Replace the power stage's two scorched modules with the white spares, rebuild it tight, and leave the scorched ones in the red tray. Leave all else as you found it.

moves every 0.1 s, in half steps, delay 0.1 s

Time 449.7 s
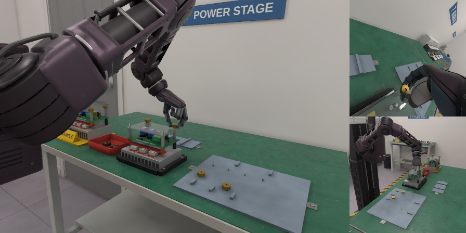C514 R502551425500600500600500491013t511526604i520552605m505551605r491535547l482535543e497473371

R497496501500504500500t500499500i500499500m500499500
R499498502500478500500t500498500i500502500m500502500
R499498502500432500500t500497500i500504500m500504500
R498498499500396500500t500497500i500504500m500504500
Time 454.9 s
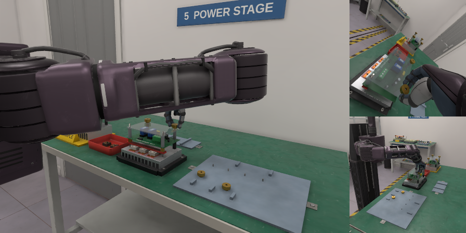C514 R502550425501600499425501566020t513523605i520557605m505556605r492534555l482533549e528506346

R496498500t500502499i500501500m500499499
R498498499499524497500t501510497i499497499m500496498r500500499l500500499
R498500499499578497500t501518494i499493498m500494497r500500497l500500498
R498498499501608498500t502521493i499491498m500492497e525468426
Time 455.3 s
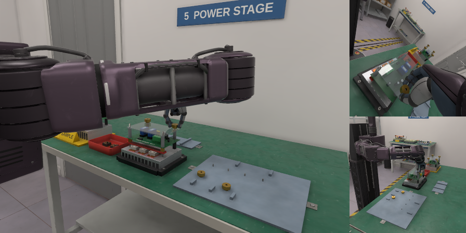C514 R502551425501600499411501545015t513526604i520554605m505553605r492534555l482533549e525507353

R497496498503612499500t503518493m500491496r500500498l501500498
R496496500502608501500t503518493i498490497m500490496r500500498l501501498e503440455
R496498500502600501500r500500498
R496498500500598500500r500500498l500500498
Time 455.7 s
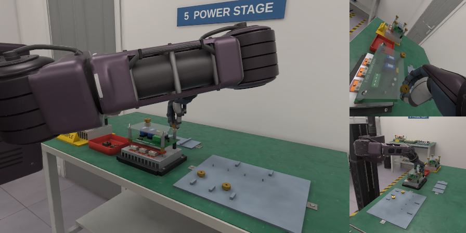C514 R502551425501600499464501593013t512527604i520553605m505552604r492534552l483533547e528499341

R496498500500602500500e492482514
R497498501500608500500t504519493i499491497r500500498l500500498
R497498501503616499500e477488554
R496498502501620498500r499500498e453452575
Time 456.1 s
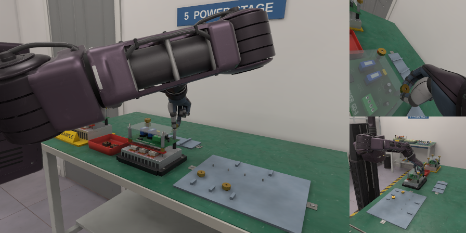C514 R502551425500600499522501597013t512527604i520553605m506552604r492534550l483533545e527493343

R495498501501626498500e425424591
R496498502498626499500e400410599
R499498502498628499500e379414598
R499498502499624497500r500501499l500501499e380440589
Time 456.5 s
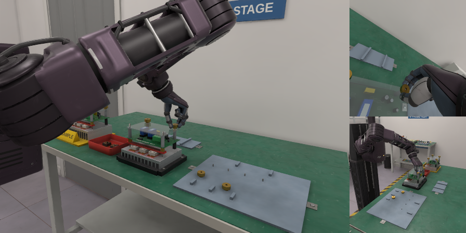C514 R501551425499600500591501542013t512527604i520553605m506552604r491534549l482533544e514481359

R499496502499594497500e411468564
R499496502499548497500
hold
hold
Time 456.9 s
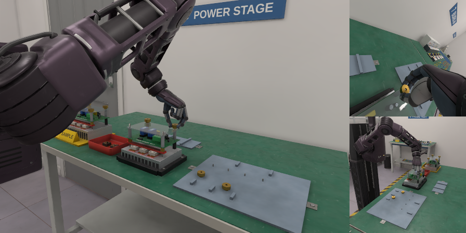C514 R501551425501600500600499491013t512526604i520553605m506552604r492535548l482534543e497473371

R498500499500500500500t505519494i498493498m499492497r500501499l500501500
hold
hold
hold
